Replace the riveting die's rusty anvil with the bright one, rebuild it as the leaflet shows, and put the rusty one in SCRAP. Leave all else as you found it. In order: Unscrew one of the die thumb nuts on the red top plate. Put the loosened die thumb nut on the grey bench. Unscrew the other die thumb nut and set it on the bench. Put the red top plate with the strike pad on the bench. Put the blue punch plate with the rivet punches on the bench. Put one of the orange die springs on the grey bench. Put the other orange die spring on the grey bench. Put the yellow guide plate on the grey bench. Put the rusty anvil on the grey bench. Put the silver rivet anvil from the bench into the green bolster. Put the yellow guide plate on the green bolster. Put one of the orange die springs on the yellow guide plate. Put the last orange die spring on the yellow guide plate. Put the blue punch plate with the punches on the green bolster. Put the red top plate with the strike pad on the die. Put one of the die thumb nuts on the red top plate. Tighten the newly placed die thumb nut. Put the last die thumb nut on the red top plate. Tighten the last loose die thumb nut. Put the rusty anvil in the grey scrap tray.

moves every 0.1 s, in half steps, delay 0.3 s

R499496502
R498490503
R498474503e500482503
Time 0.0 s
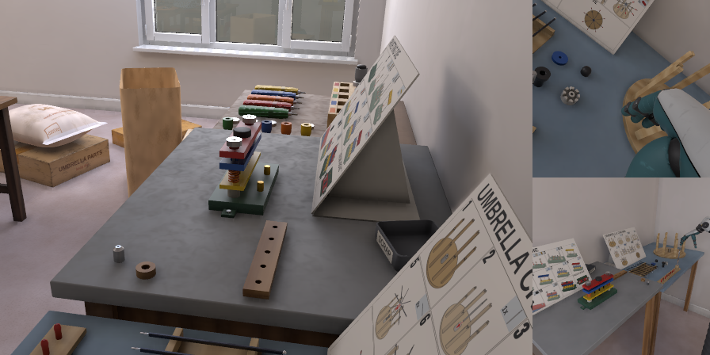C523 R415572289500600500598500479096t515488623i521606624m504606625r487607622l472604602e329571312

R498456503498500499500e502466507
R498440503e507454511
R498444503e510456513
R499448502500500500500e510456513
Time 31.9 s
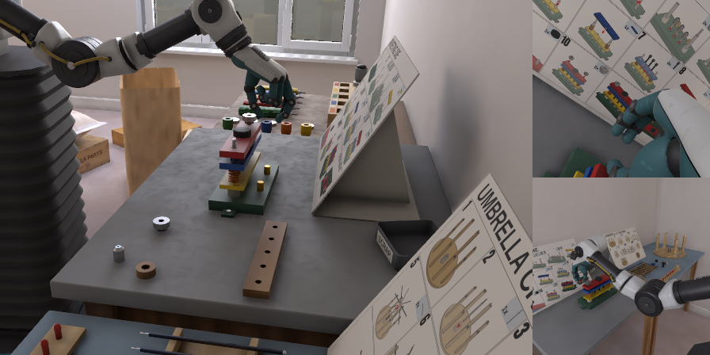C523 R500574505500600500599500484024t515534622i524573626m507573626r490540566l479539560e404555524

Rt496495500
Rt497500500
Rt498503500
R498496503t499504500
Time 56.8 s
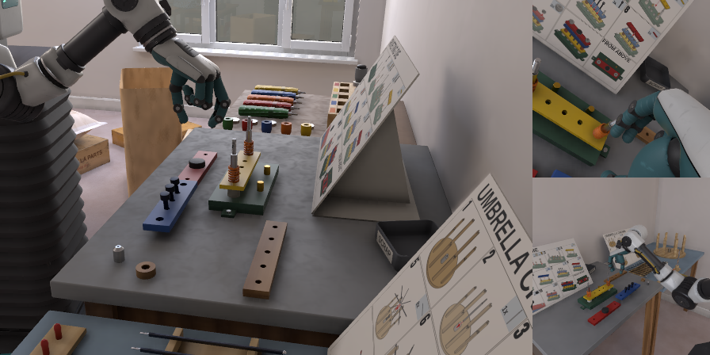C523 R473566474500600500599500484035t515522624i524571626m507573625r490540566l479539560e382562488

R555508588t500506499i499497499m500496499r500501498l500500498
R554520586t500499500i500501500m500499500r500500501l500500501
R538544564r500500501l500500501
R518574532m500501501
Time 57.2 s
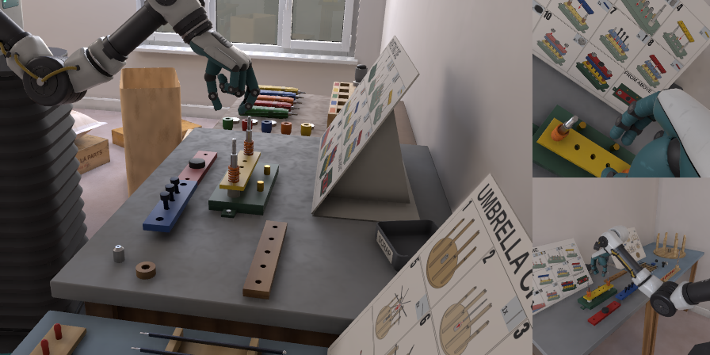C523 R486566492499600500599501484030t515524624i524569625m507571625r490540565l479539559e396561509

R501590506
R497578498
R497548500
R498520503
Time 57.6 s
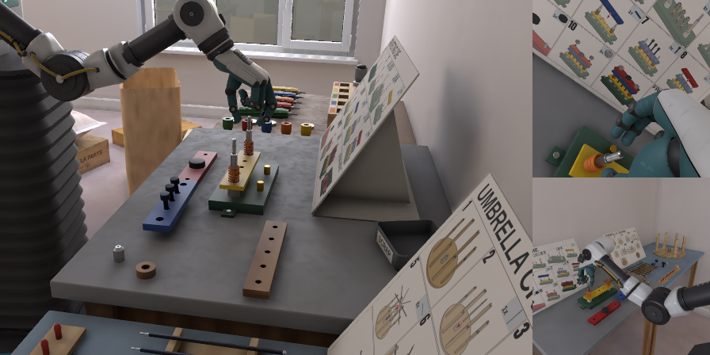C523 R493578503499600500599501484032t515523624i524570625m507570625r490540566l479539560e399561522

R498502503
hold
Rt500511501i500488500m500488500
hold
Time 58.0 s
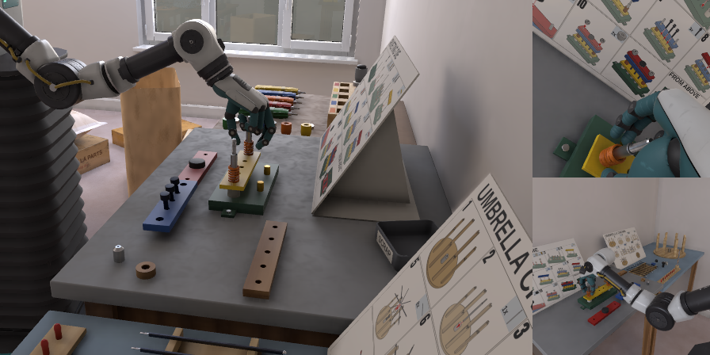C523 R493587502500600500599500484032t515523624i524570626m507570626r490540566l479539560e395565522

Rt500502499i500498499m500498499
Rt501506498i499497499m500497498r500500499l500500499
Rt501511496i499496498m499495497r500500497l501500497
hold
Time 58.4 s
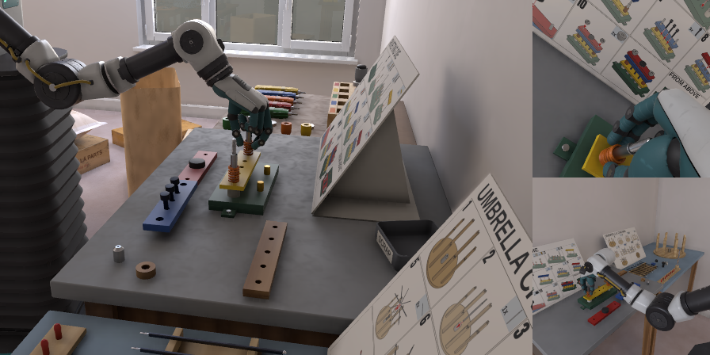C523 R493588502500600500599500484016t515530625i524561626m507562626r490540566l479539560e395565522

Rt500509498r500500497l501501497
Rt500508498r500500497
Ri499496499r500500497l500500498
Rr500500497l500500498
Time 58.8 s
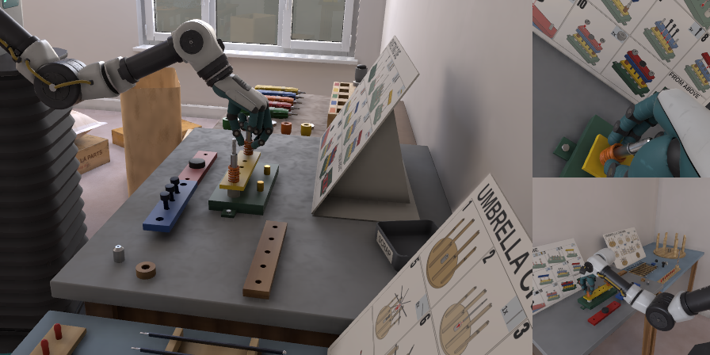C523 R493588502500600500599500484013t515533624i524561625m506562625r490540563l479539557e395565522

hold
R499482502r500501497l500501498
R499456502
R499430502
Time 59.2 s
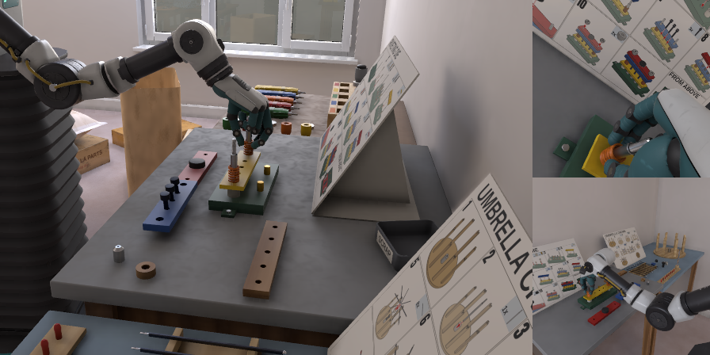C523 R493588502500600500599500484013t515533624i523561625m506561625r490540560l479540554e395565522

R498420503r500501499l500501498
R498414503
R499414502
R509426520t499508498r499501499
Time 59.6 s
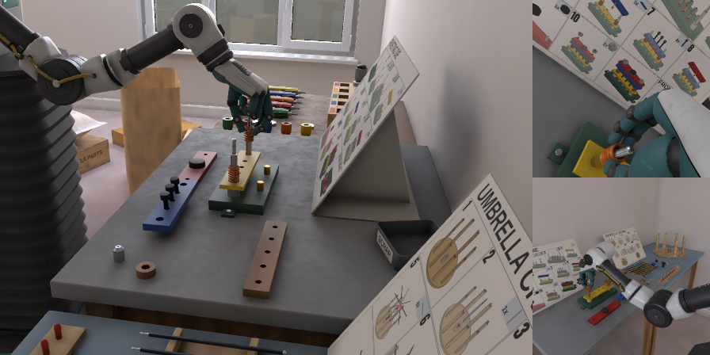C523 R493578502500600500599500484013t515533624i523561625m506561625r490541557l479541552e397563521

R526448554
R539480582
R540516588
R533554575
